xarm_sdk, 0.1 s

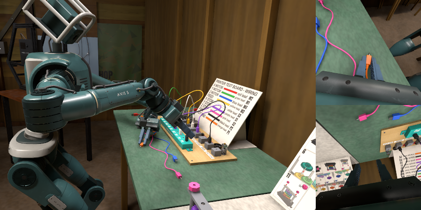R 471 -393 175, 70 0 -71, 0 100 -1, 44. L 378 -96 16, -39 -59 -70, -84 55 0, 13. Base. Camera 169 -1109 467, 25 93 -25, 97 -25 3
right.set_servo_cartesian([470.9, -393.3, 174.7, -179.4, 44.4, -179.5])
right.set_gripper_position(340)
left.set_servo_cartesian([378.3, -95.5, 15.7, -180.0, -45.2, -123.1])
left.set_gripper_position(101)
base.move(0.0, 0.0, 0.0)

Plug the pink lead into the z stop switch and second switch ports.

right.set_servo_cartesian([470.9, -393.4, 174.6, -179.4, 44.4, -179.5])
left.set_servo_cartesian([378.5, -95.6, 15.5, -180.0, -45.2, -123.0])
left.set_gripper_position(216)
